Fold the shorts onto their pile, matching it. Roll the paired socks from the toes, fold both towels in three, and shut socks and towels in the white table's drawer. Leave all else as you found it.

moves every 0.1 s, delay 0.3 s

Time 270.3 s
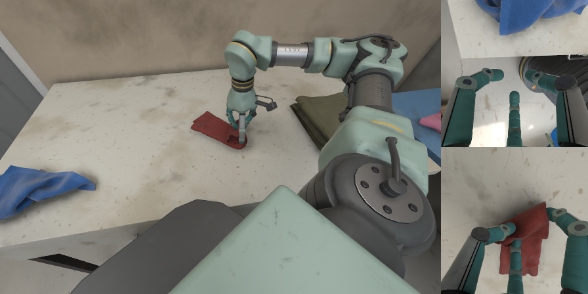C550 R519611364512599498410510456036t500493645i548528647m488510648e580551353 L368594271519597517573475563040t500528646i524486647m476486646e368540192 E458550

R490494500496506478500
R490494500497507478500
R490495500497507478500m511490494
R490495500497507478500
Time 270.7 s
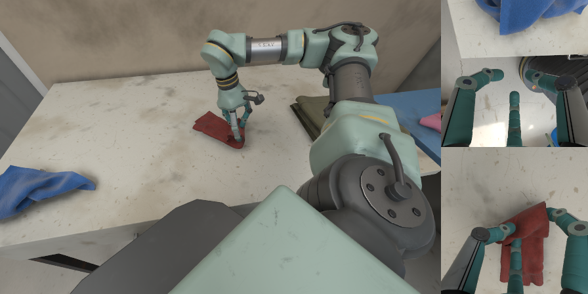C550 R517610364533594492412527461036t500493645i548528647m488510648e565547359 L368594271519597517573475563040t500528646i524486647m476486646e368540191 E458550

R490496501496506479500
R491496501497506480500
R492497501497505482500
R493497500497505484500
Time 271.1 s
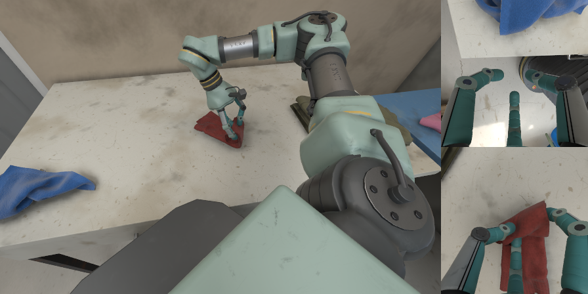C550 R515608364553584485418546466036t500493646i548528647m489510648e550543362 L368594271519597517573475563040t500528646i524486647m476486646e368540191 E458550

R494498500497504486500
R495498500498504489500
R496498500499503491500
hold
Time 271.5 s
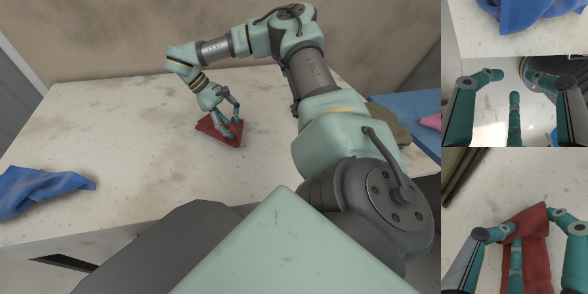C550 R512607365567571479426560469036t500493646i548528647m489510648e537541362 L368594271519597517573475563040t500528646i524486647m476486646e368540191 E458550

R499499500
hold
hold
hold
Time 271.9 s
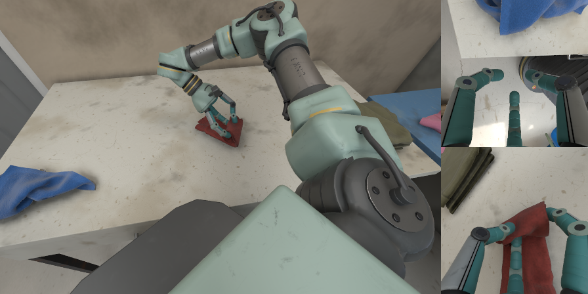C550 R511607365573564476431566470036t500493646i548528647m490510647e531540362 L368594271519597517573475563040t500528646i524486647m476486646e368540191 E458550

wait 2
R500500499499501498500
R500501500498503496500
R499502500497505494500
R498503501497507493500
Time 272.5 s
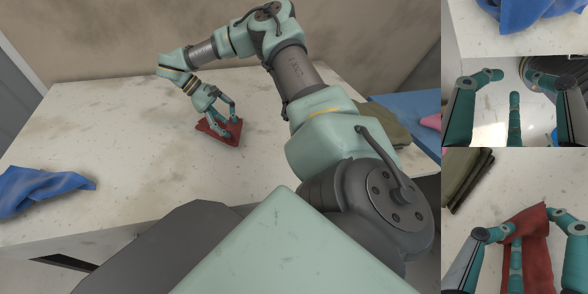C550 R511607365573564476432567470036t500493646i548528647m490510647e530540362 L368594271519597517573475563040t500528646i524486647m476486646e368540191 E458550

R497503502497507493500
R496503502498507494500
R495503503499506496500
R495503503500506499500
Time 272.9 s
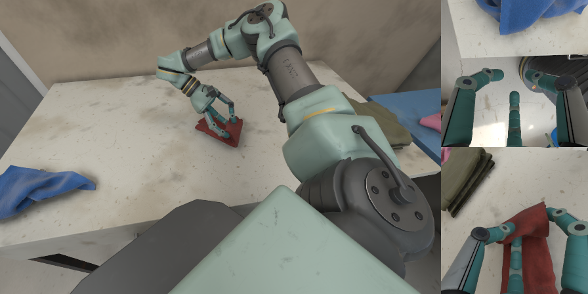C550 R510608365575559470434570472036t500492646i548528647m490510647e525542361 L368594271519597517573475563040t500528646i524486647m476486646e368540191 E458550

R494502504501505501500
R493502505501505502500
R492501506501504502500
R492501507501504502500
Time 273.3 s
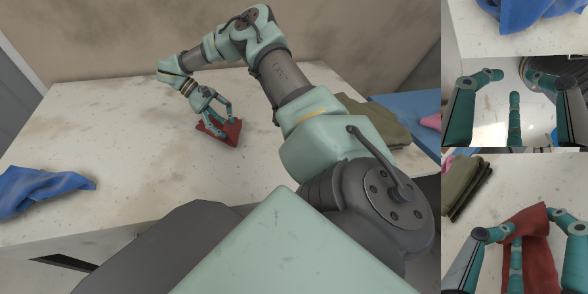C550 R509609366576555465436572474036t500492646i548528647m490510647e521543361 L368594271519597517573475563040t500528646i524486647m476486646e368540191 E458550

R492501507501504502500
R492502506501505503500
R492502506502505504500
R493502506504504506500
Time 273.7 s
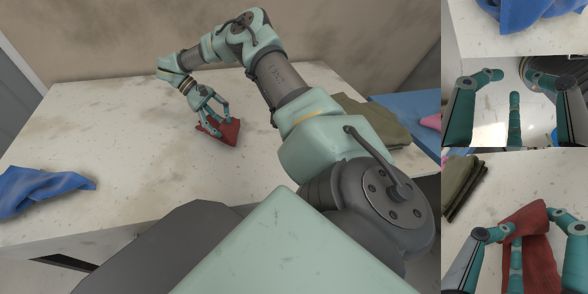C550 R506610368572557461433571479036t500492646i548528647m490510647e519544360 L368594271519597517573475563040t500528646i524486647m476486646e368540191 E458550

R493502505505504508500
R494502505506504509500
R494502504506504510500
R494501504506503510500
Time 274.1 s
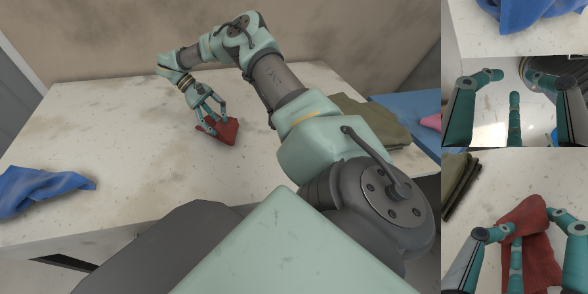C550 R503611370568561459429568484036t500492646i548528647m490510647e519546360 L368594271519597517573475563040t500528646i524486647m476486646e368540191 E458550

R495501504505503509500
R497500503504503507500
R498500502
hold
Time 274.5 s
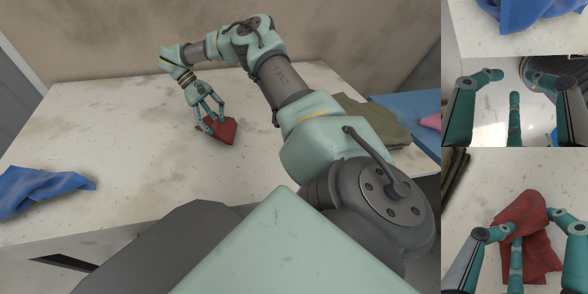C550 R501612372560570461422562491036t500493646i548528647m490510647e524547362 L368594271519597517573475563040t500528646i524486647m476486646e368540191 E458550

hold
R501499499501500501500
hold
hold
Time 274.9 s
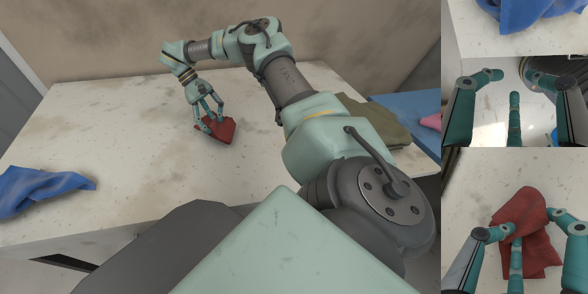C550 R500612373556574461419558494035t500493646i548528647m490510647e526548362 L368594271519597517573475563040t500528646i524486647m476486646e368540191 E458550

R501499499500500500500
Rt500492501i510506500m493499499
Rt500489499m491501499
Rt500488500m491501499
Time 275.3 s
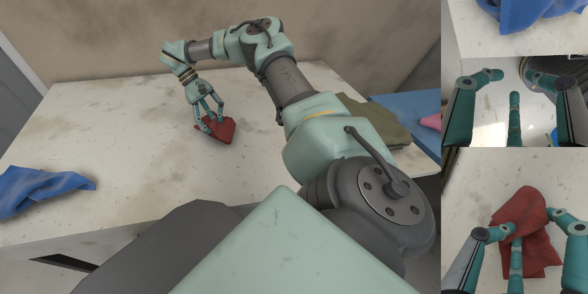C550 R500612373555574462418558495035t500493646i548528647m490510647e527548362 L368594271519597517573475563040t500528646i524486647m476486646e368540191 E458550

Rt500486501m491504500
Rt500489501m493504500
hold
hold
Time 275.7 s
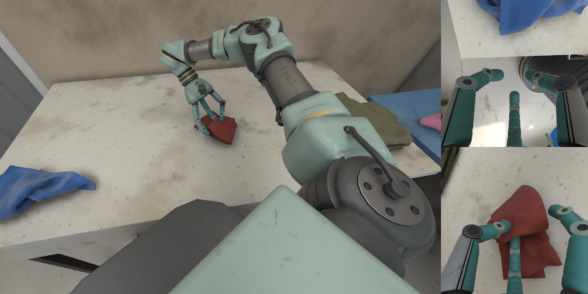C550 R500612373555574462419558495055t500481646i558533647m482511646e526548362 L368594271519597517573475563040t500528646i524486647m476486646e368540191 E458550

hold
Rm499500500
hold
hold
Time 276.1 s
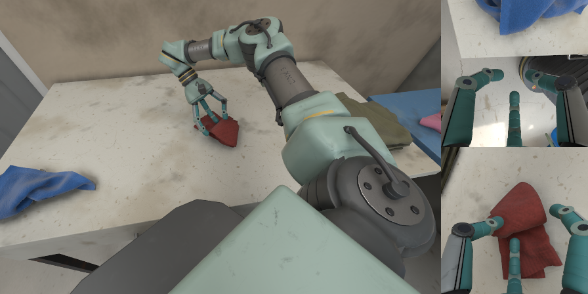C550 R500612373555574462419558495066t500472646i558534647m475514647e526548362 L368594271519597517573475563040t500528646i524486647m476486646e368540191 E458550

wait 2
R497497501502500503500
R493495502505500507500
R491492503508500511500
R492490502510500513500
R496488501510499514500
R500487499509498514500
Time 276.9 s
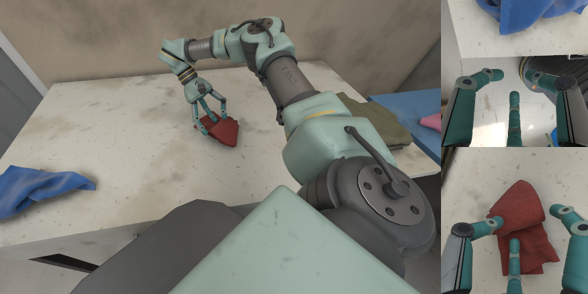C550 R498612373551578465416554497066t500472646i558534647m475514647e529548362 L368594271519597517573475563040t500528646i524486647m476486646e368540191 E458550

R504486497509498514500
R506485495508497514500
R508485494509497514500
R510485493508497514500
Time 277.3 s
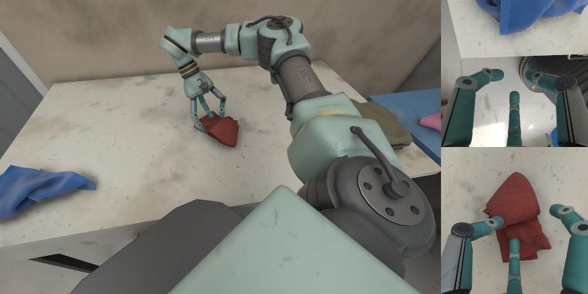C550 R496609374541587473410543500066t500472646i558534647m475514647e535547363 L368594271519597517573474563040t500528646i524486647m476486646e368540191 E458550

R511488492509497514500
R512490491508497515500
R513494490509496515500
R515497489508496517500
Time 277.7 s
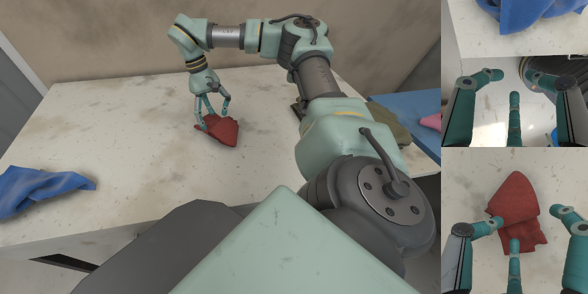C550 R498605373527595484404527500066t500472646i558534647m475514647e551548362 L368594271519597517573474563040t500528646i524486647m476486646e368540191 E458550

R517500488509495518500
R518501487509495519500
R519501486509494519500
R518501486509495518500
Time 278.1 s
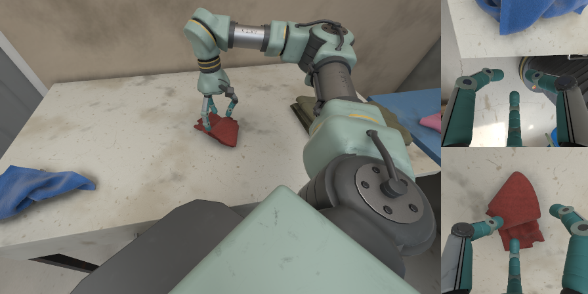C550 R502604370510599494401510498066t500472646i558534647m475514647e565551359 L368594271519597517573475563040t500528646i524486647m476486646e368540191 E458550

R516501487508495515500
R513501489506497512500
hold
R504500496502499504500
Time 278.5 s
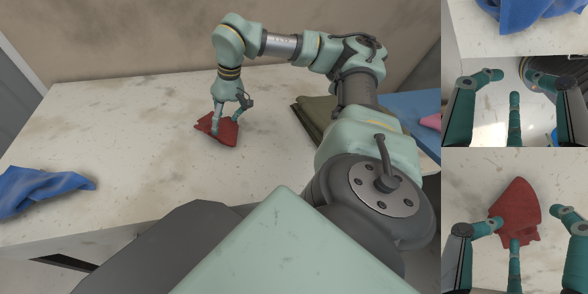C550 R507605366491600504401492492066t500472646i558534647m475514647e581554353 L368594271519597517573475563040t500528646i524486647m476486646e367540191 E458550

R502499497
hold
hold
hold
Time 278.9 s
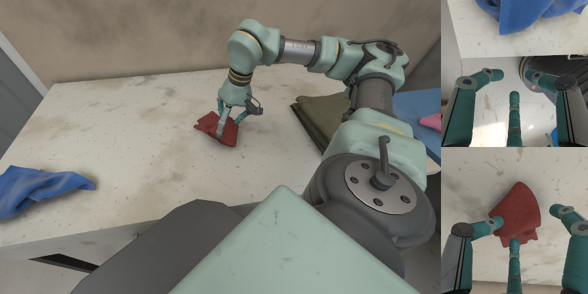C550 R508605365485599507402486490066t500472646i558534647m475514647e586555350 L368594271519597517573475563040t500528646i524486647m476486646e367540192 E458550

R499502500500502501500
R498505502500503502500
R497508503501505503500
R497510503501506503500
R497511502501505503500
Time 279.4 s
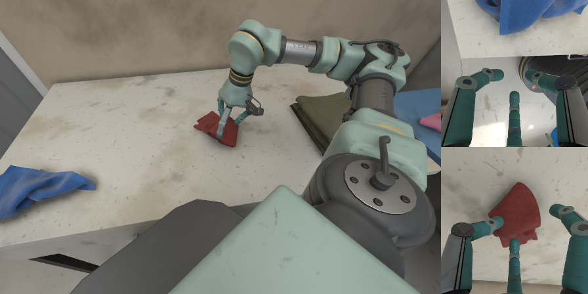C550 R508605365484598508402485491066t500472646i558534647m475514647e587555350 L368594271519597517573475563040t500528646i524486647m476486646e368540192 E458550

R498512501501505502500
R498512500501504502500
R498512500501504501500
R498512500
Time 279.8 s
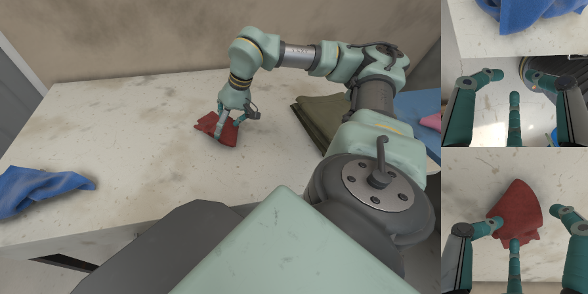C550 R507608366482598509402482495066t500472646i558534647m475514647e587556349 L368594271519597517573475563040t500528646i524486647m476486646e368540192 E458550

R498511500500502501500
R499510499500502501500
R499507499
R500504499
